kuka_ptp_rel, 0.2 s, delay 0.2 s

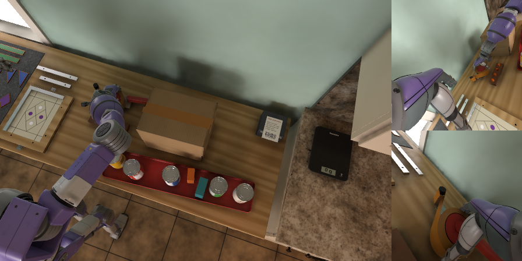R joints 109 20 -124 76 60 -33 63, 604 -52 57, -3 -3 -100, 95 32 -3, 96, tips 16 -11 123, 21 108 122, 5 105 126, -12 100 122. L joints 100 73 -52 116 94 -81 11, 440 258 369, 0 0 -100, -85 53 0, 96, tips 15 12 123, 21 -106 124, 4 -106 125, -12 -107 122. Torso joints 481. Base. Camera 178 -612 1219, 33 10 -94, 31 -95 1

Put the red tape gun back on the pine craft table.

R: PTP_REL {A1 -0.20, A2 -0.16, A3 -0.01, A4 -0.52, A5 0.29, A6 0.21, A7 -0.37}
R: GRIP(86.1)
L: PTP_REL {A1 0.00, A2 -0.14, A3 -0.05, A4 -0.21, A5 -0.07, A6 -0.02, A7 -0.09}
